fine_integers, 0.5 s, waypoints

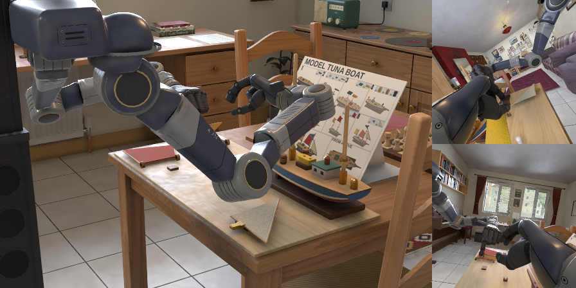R 478 46 235, -46 66 -59, 20 73 65, 22, tips 15 28 124, 23 66 125, 7 66 125, -10 40 66, -22 39 60. L 413 128 170, -1 -64 -76, -22 75 -63, 0, tips 15 -40 124, 16 -55 125, 6 -44 66, -10 -41 59, -21 -41 53. Base. Camera -359 -1230 651, 50 81 -32, 85 -52 -1
47803,4585,23456,-189,-24144,-9891,2231,1487,2846,12429,2342,6562,12534,665,6592,12535,-982,4029,6614,-2151,3879,5951,41251,12788,17009,3161,-28534,10392,0,1506,-4032,12427,1643,-5492,12524,642,-4397,6617,-972,-4085,5907,-2140,-4092,5325,0,0,0

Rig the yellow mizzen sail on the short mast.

47834,4576,23453,-224,-24142,-9892,2268,1479,2851,12432,2341,6601,12601,663,6596,12532,-985,4038,6623,-2110,3907,5959,40482,10853,19371,-1995,-27690,12234,0,1523,-4621,12274,1725,-4944,12349,636,-4390,6596,-982,-4100,5896,-2102,-4094,5312,2,-3,-3
